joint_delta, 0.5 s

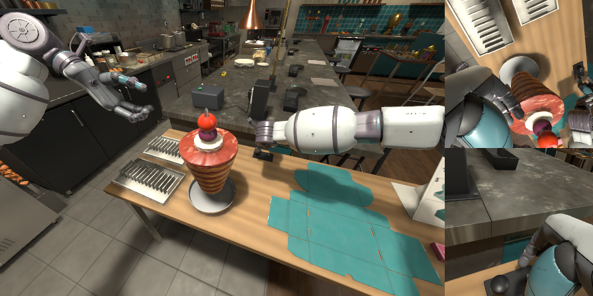R joints 121 33 -118 96 45 -71 142, 861 -144 77, 30 22 -93, 58 -82 0, 32, tips 21 22 153, 22 94 155, 9 55 93. L joints 74 59 -16 104 120 -100 131, 623 276 434, -8 -99 -8, 0 -8 100, 43, tips 22 -26 153, 30 -89 155, 6 -89 155. Torso joints 431. Base. Head 6 41. Camera 222 8 622, 75 8 -66, 10 -99 0

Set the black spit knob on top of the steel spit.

R475465503440499521493501m500500500 L500500500501500500501501t500500500i500500500m500500500 B500500500 E501500
